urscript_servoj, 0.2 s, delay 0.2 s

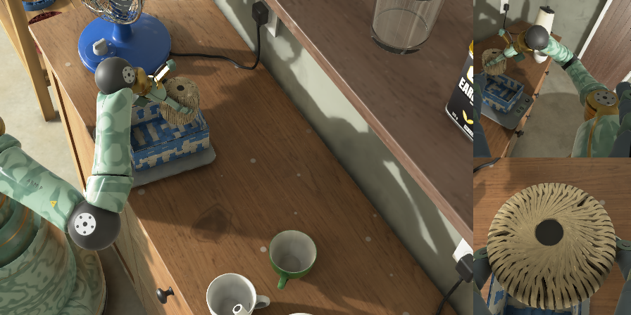R joints 76 67 -39 128 -114 92 -42, 432 -234 969, 68 1 -73, 3 -100 1, 65, tips 0 -38 97, 0 37 97. L joints 95 42 -11 131 -67 69 -47, 235 53 1193, 18 -97 -15, -94 -21 26, 83, tips 0 50 96, 0 -49 97. Torso joints 237. Camera 70 -1028 2046, 30 48 -83, 87 -50 2
servoj([1.3342, 1.1775, -0.6852, 2.2374, -1.9835, 1.6054, -0.7311]) # right
rq_move(57) # right
set_thumb([0.000, -0.038, 0.097]) # right
set_index([0.000, 0.037, 0.097]) # right
servoj([1.6559, 0.7392, -0.1847, 2.2900, -1.1626, 1.2033, -0.8286]) # left
rq_move(0) # left
set_thumb([0.000, 0.050, 0.096]) # left
set_index([0.000, -0.049, 0.097]) # left
set_torso([0.237])

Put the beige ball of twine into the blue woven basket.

servoj([1.2849, 1.2009, -0.6872, 2.3737, -1.9775, 1.5957, -0.6405]) # right
rq_move(102) # right
set_thumb([0.000, -0.010, 0.093]) # right
set_index([0.000, -0.004, 0.086]) # right
